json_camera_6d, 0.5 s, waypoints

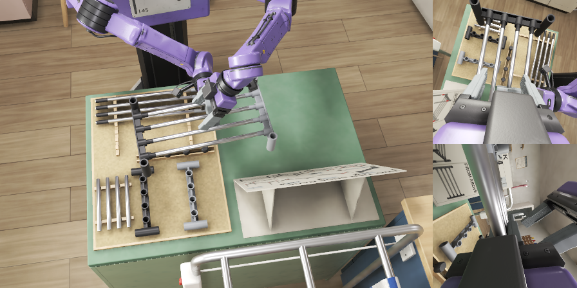R -6 -65 1327, 22 86 -46, 0 -47 -88, 16. L -40 -84 1275, -54 50 68, -22 -86 46, 74. Base. Camera 1357, 1 -47 -88
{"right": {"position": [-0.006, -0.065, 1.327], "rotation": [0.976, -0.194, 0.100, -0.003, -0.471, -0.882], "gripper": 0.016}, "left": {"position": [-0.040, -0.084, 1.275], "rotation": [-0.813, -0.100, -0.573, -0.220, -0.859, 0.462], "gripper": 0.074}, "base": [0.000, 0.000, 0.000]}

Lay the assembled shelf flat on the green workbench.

{"right": {"position": [-0.004, -0.067, 1.327], "rotation": [0.975, -0.192, 0.116, 0.011, -0.473, -0.881], "gripper": 0.000}, "left": {"position": [-0.059, -0.053, 1.323], "rotation": [-0.809, -0.091, -0.580, -0.230, -0.860, 0.455], "gripper": 0.074}, "base": [0.000, 0.000, 0.000]}
